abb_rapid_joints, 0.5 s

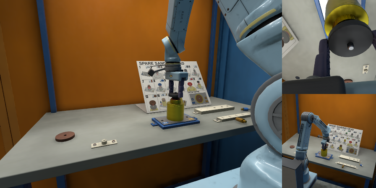R joints -12 25 -24 114 1 51 55, 499 -53 124, 0 0 -100, -100 -2 0, 56. Torso joints 520. Camera -29 265 229, 93 -31 -18, -32 -95 -1
MoveAbsJ [-12.1,25.1,-24.3,114.1,1.1,51.2,54.8], vmax, fine, tool0;
g_MoveTo 55.9;
Set_torso [520.3];

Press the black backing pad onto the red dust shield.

MoveAbsJ [-12.2,24.5,-24.4,114.3,1.0,51.2,54.9], vmax, fine, tool0;
g_MoveTo 46.7;
